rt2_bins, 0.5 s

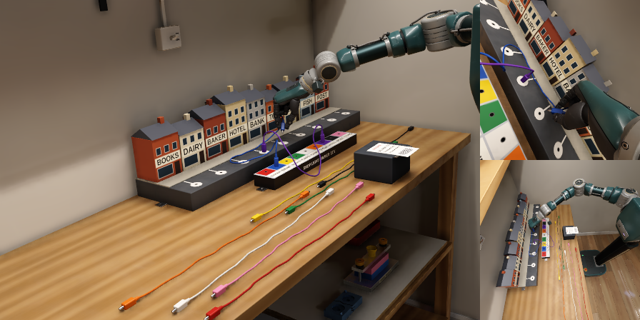R 741 -155 104, 24 -5 -97, 85 50 18, 0, tips 14 36 125, 16 58 126, 7 45 63, -10 43 56, -22 42 50. Base. Camera -220 1153 550, 62 -71 -32, -77 -64 -8

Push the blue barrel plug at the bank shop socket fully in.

0 118 139 130 66 95 154 255 128 128 128 128 129 129 128 128 128 128 128 128 128 128 128 128 128 128
